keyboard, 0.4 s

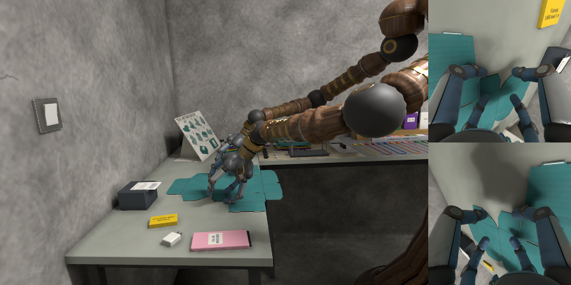R 23 396 1267, -60 80 -8, 50 29 -82, 79, tips 0 -50 179, 50 -1 179, 0 49 179, -49 0 179. L -11 396 958, -57 79 20, -64 -29 -71, 79, tips 0 49 179, 49 -1 178, 0 -50 179, -50 0 179. Base. Camera 1236, -2 21 98, 100 8 0

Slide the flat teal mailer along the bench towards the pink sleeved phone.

R> d12 s59 index 0 1 -1 L> d16 s59 index 1 0 0
